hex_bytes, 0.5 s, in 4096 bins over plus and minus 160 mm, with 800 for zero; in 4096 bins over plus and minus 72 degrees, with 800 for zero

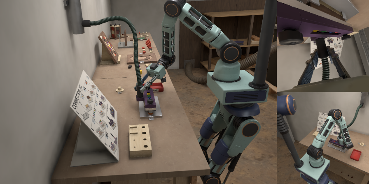R -16 518 1238, -64 39 -67, 73 1 -69, 33. Base. Camera 1503, -2 40 92, 100 5 0

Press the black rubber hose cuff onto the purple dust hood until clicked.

7707FE7C1800800800FD4800800800
